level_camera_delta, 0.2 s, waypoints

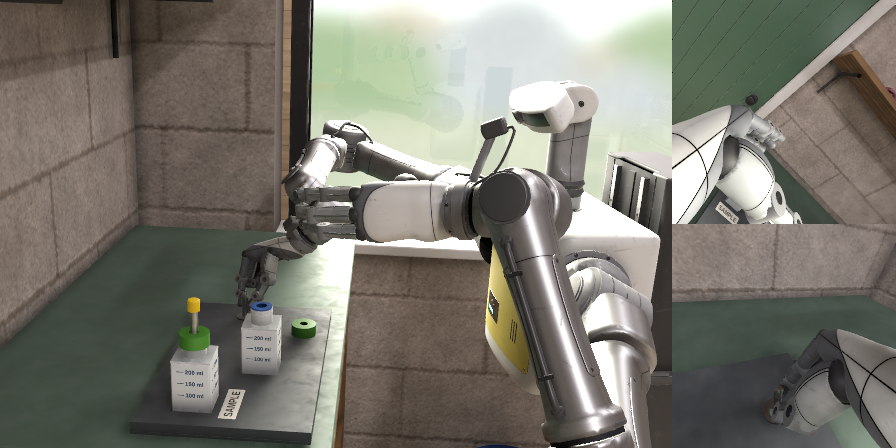R -151 554 1316, -30 89 -33, -75 -1 66, 1, tips 16 37 134, 17 61 136, 7 47 75, -11 44 66. L 25 227 888, -42 14 90, 90 -9 44, 104, tips 9 10 133, 25 -112 135, 7 -113 135, -11 -113 131. Camera 1466, 1 29 96, 100 -3 0

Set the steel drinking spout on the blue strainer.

R500496500500499500499t501507498i501493498m500500497r500501498 L500500500500500500500
